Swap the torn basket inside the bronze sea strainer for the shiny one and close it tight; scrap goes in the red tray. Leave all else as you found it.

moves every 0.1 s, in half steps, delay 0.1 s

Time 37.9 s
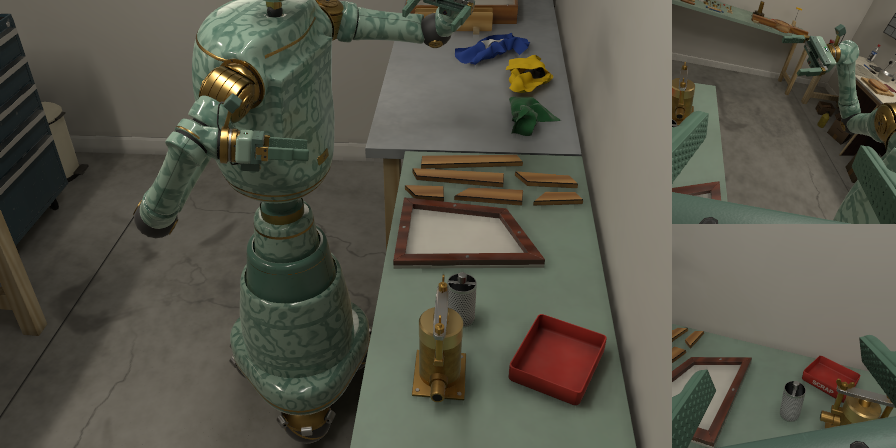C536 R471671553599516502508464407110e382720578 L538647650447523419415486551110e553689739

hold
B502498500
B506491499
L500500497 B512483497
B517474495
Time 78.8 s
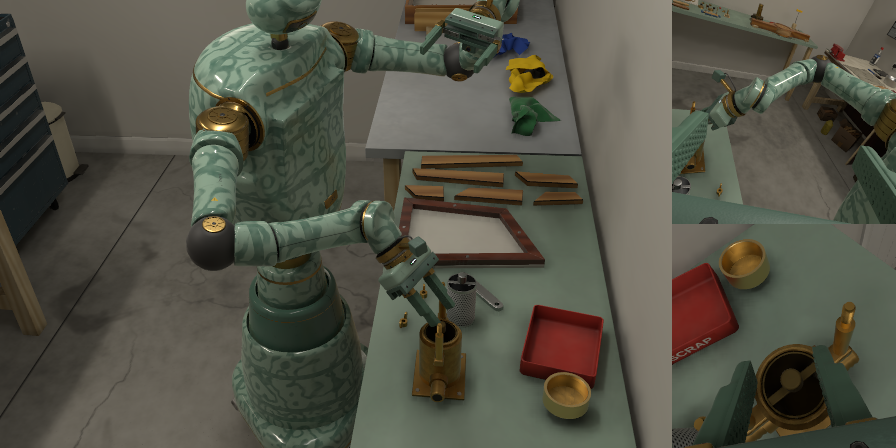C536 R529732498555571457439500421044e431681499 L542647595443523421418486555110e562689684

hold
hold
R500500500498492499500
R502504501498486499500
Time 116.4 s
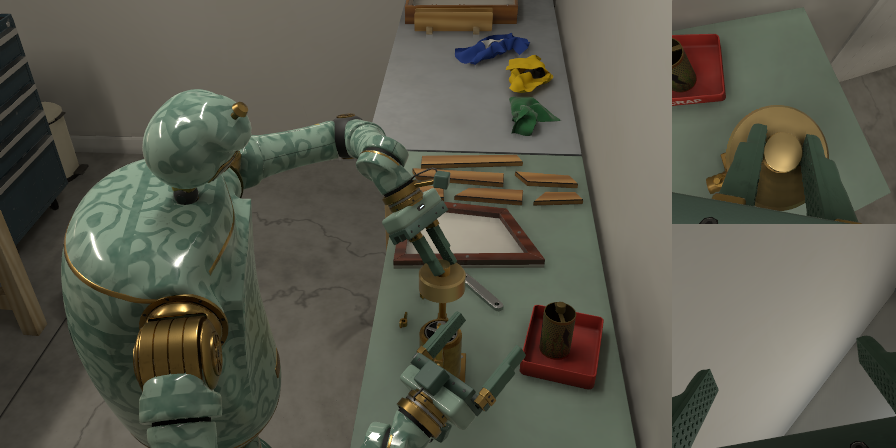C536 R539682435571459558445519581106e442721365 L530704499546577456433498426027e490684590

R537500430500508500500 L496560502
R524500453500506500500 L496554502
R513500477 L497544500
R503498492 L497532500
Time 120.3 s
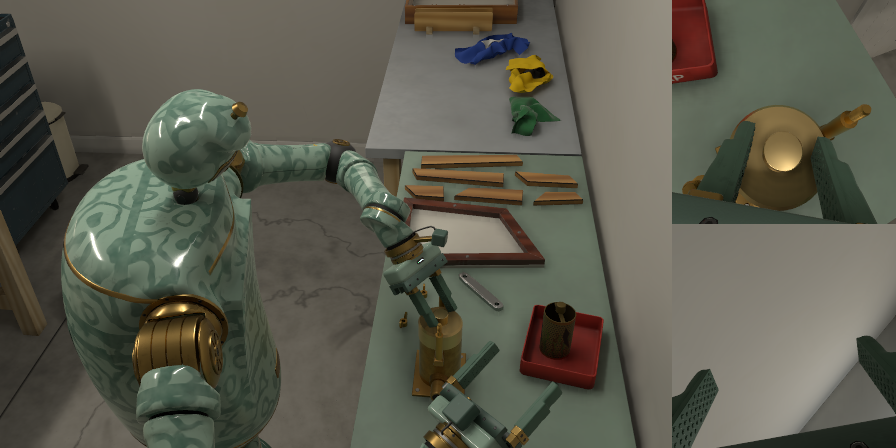C536 R546682422574459554449519584106e443707356 L530732500545578456430500429044e483700592

L500502500
hold
hold
L500472500500502500500
L499442502500504500500
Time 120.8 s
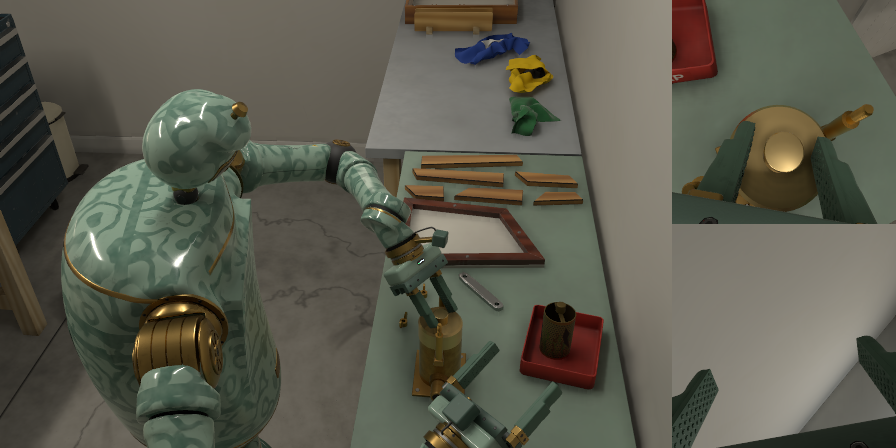C536 R546682422574459554449519584106e443707356 L530732500545578456430500429044e483701592

L503428510500506500500
L507430521500506500500
L516452541500506500500
L526476561500506500500
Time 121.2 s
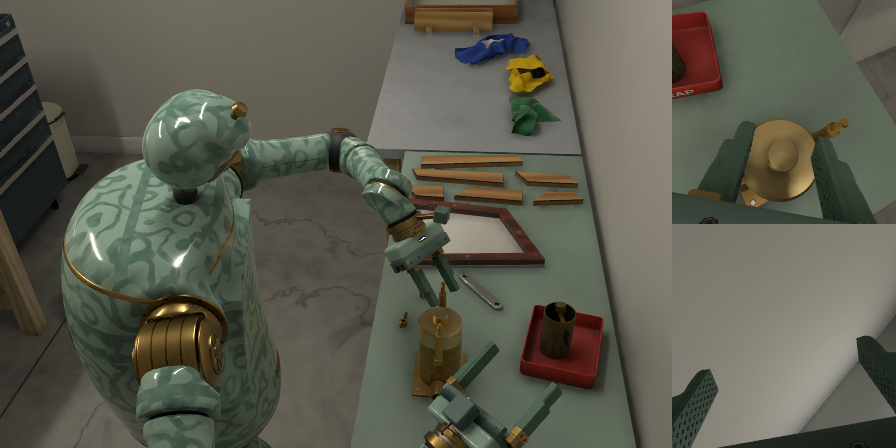C536 R546682421574459554449519584106e443707356 L530721501543578454427500431044e484693593

L535504578500508500500
L540524589497508500500
L539538594497508500500
L537544592500508500500
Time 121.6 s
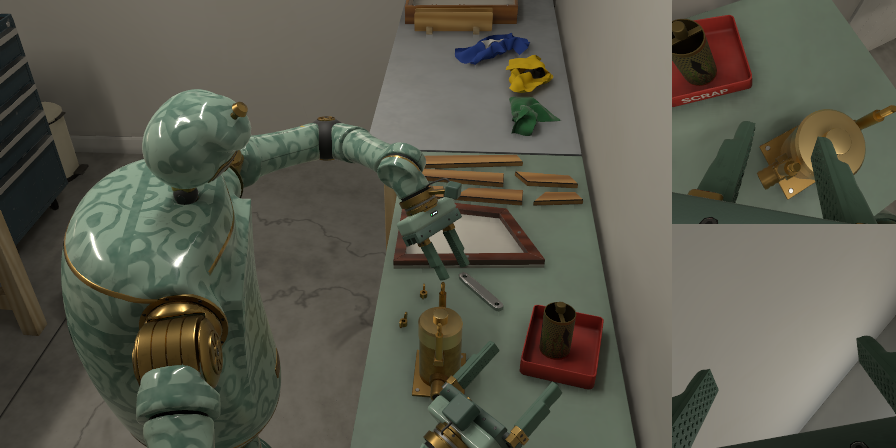C536 R546682422574459554449519584106e443707356 L537717515541578452424500435044e476692603

L538548588501508498500
L536552587501508498500
L536556587500508500500
L535556585500508500500
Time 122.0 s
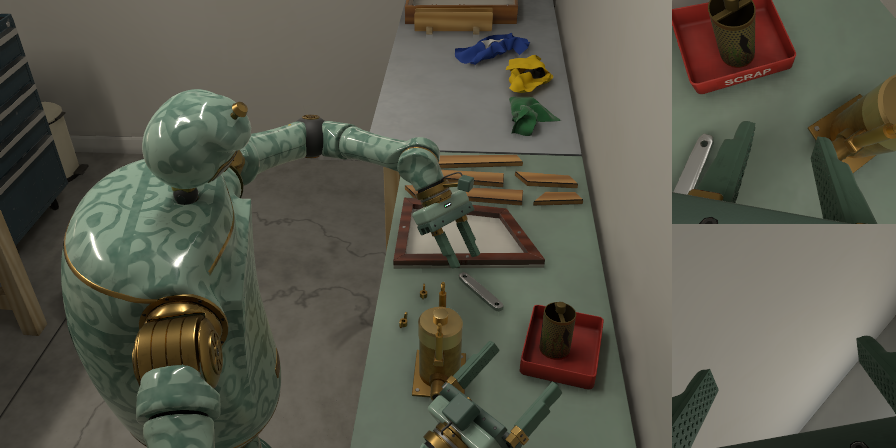C536 R546682422574459554449519584106e443707356 L545727534538577449420500440044e468693608

L535558583498510499500
L533564579500510497500
L528570565501508498500
L522574550500506500500
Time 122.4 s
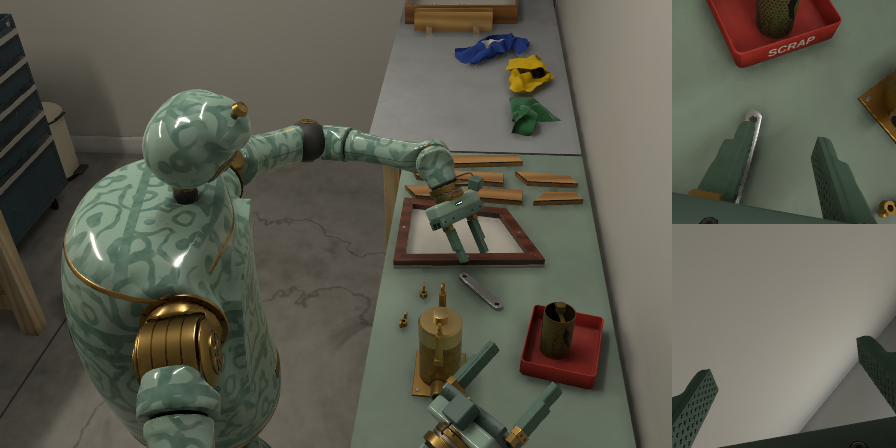C536 R546682422574459554449519584106e443707356 L553740553534577446416499446044e466697608

L512564530500506500500
L504548511
L499526502
hold
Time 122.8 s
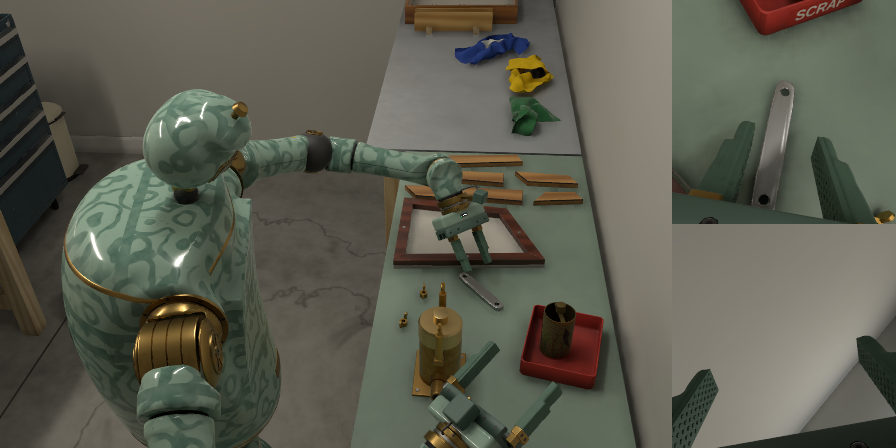C536 R546682422574459554449519584106e443707356 L557755562532576444413499450044e469702605

hold
hold
L510514487
L517530475
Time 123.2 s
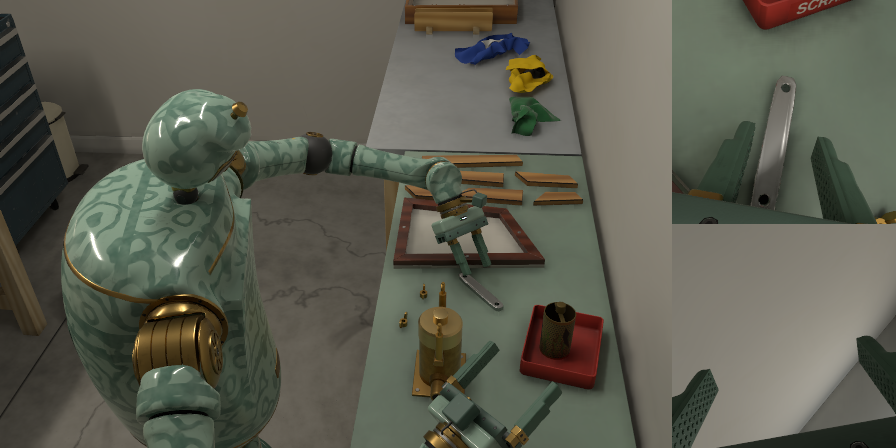C536 R546682422574459554449519584106e443707356 L556757562532577444413500450044e469702605

L515544474
L511548483
L505542491
L500530497
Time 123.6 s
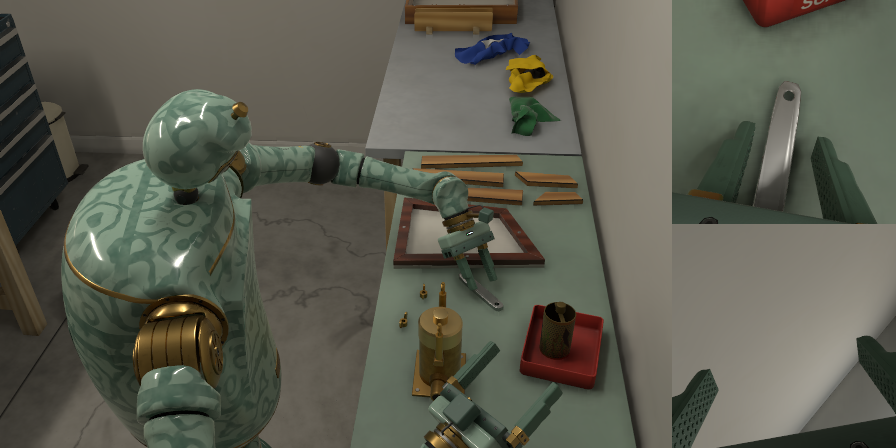C536 R546682422574459554449519584106e443707356 L560765558532577444413499450044e473706599

L500514500
L500504500
hold
hold
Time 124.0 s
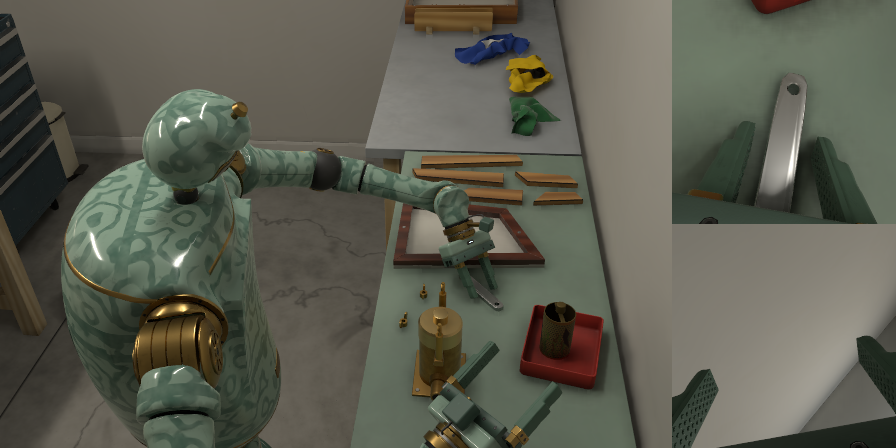C536 R546682422574459554449519584106e443707356 L560769557532577444413500450044e473708597

L499498502501500498460
L499498502501500498460
L500500500500500500460
L500500500500500500490
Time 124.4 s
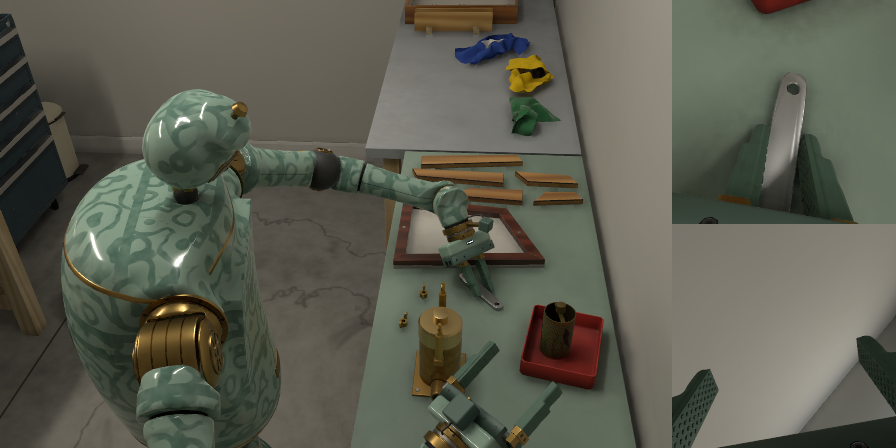C536 R546682422574459554449519584106e443707356 L560769557532577445413500450023e473708597

L500500500500500500490
L500500500500500500490
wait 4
L498476496500504500500
L496452489500510500500
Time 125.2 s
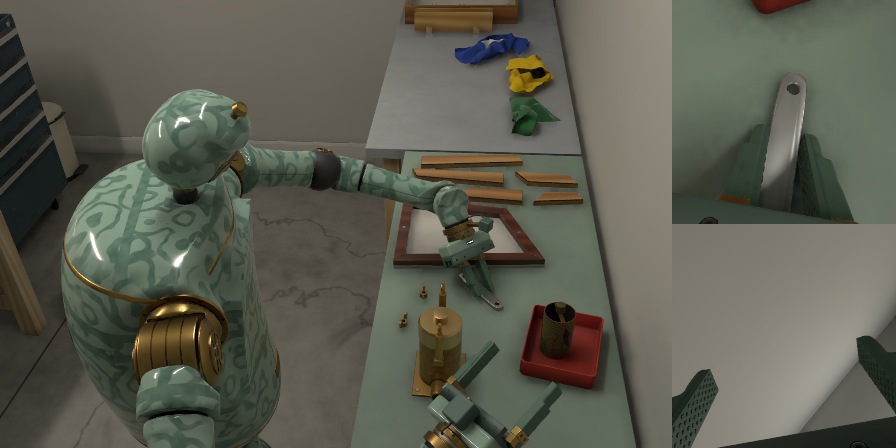C536 R546682422574459554449519584106e443707356 L560769557532577445413500450024e473708597

L493430469500518500500
L489420449500524500500
L489416436500526500500
L486418431499526502500
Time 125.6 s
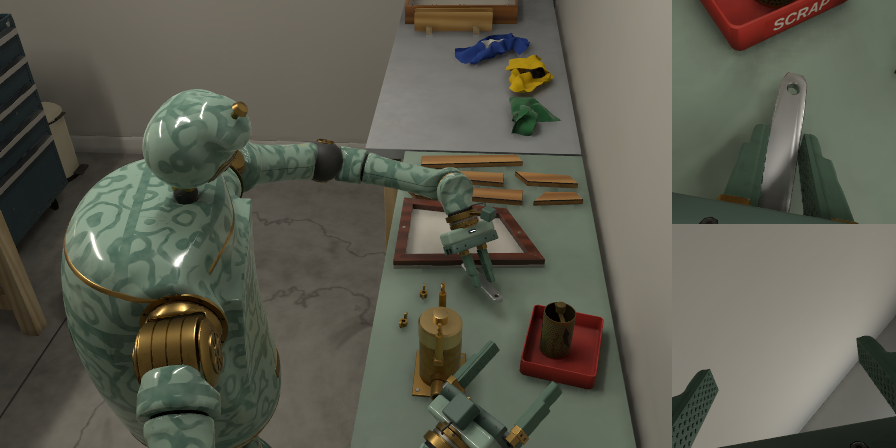C536 R546682422574459554449519584106e443707356 L559759553527577442409500458024e475703599

L485422428499526502500
L487422426500526500500
L487424426498526499500
L485424428498526499500
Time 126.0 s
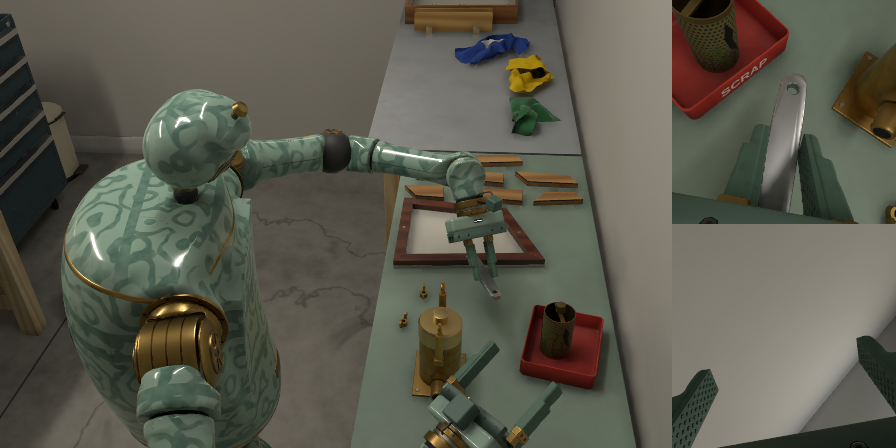C536 R546682422574459554449519584106e443707356 L556740536513577438402500479024e481696596

L484424426500526500500
L487426426500526500500
L487428426500526500500
L485432428500524500500
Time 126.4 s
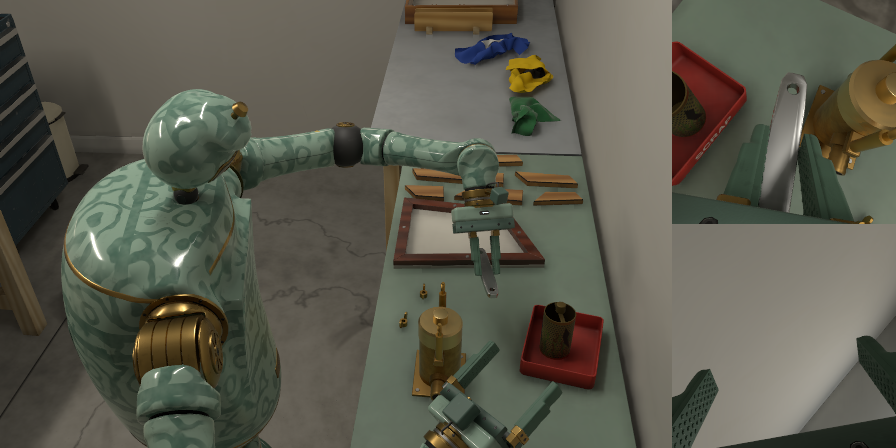C536 R546682422574459554449519584106e443707356 L553724520501577436400500498024e489689589

L488448440500520500500
L490468454500514500500
L494494472499510502500
L495512486497508500500
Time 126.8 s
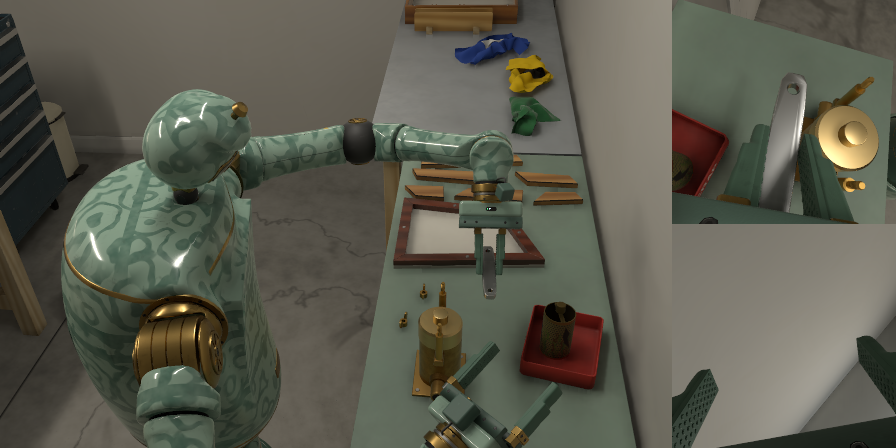C536 R546682421574459554449519584106e443707356 L551713507491577437401500513024e495682580

L498512496
hold
hold
L476498494
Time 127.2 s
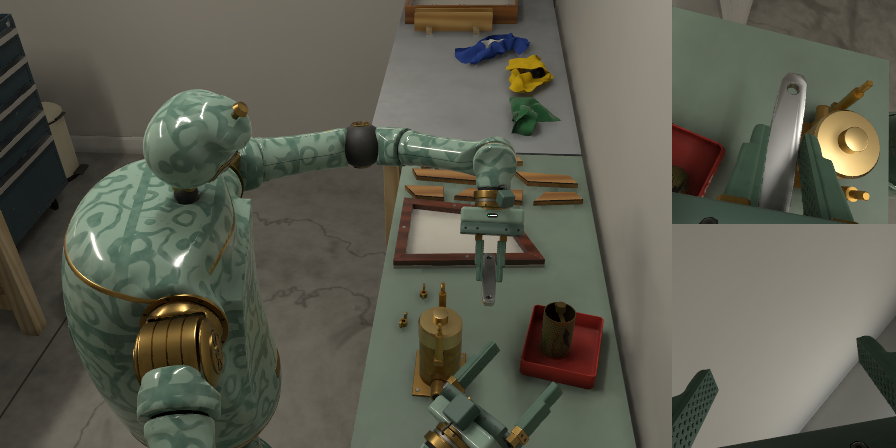C536 R546682422574459554449519584106e443707356 L550715505489576436401500517024e496683578

L457498487
L441498482
L432500480
L430506479500500500500
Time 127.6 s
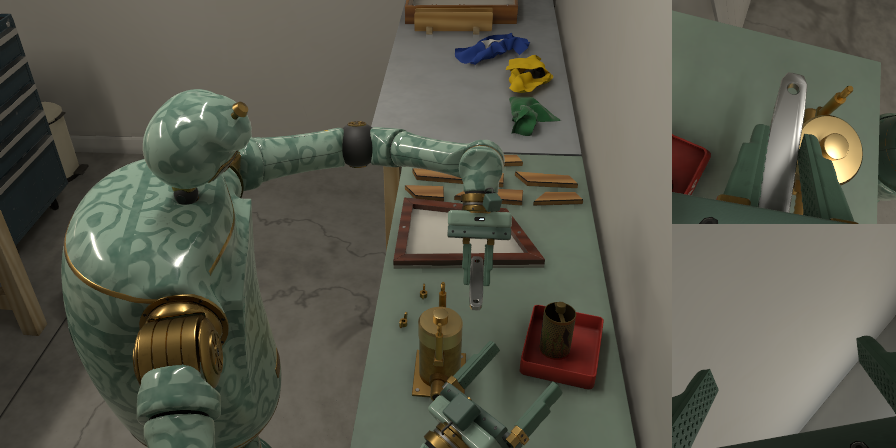C536 R546682422574459554449519584106e443707356 L543715502489577437401500516024e494685582

L435510480
L451514485
L471516492
L487512497
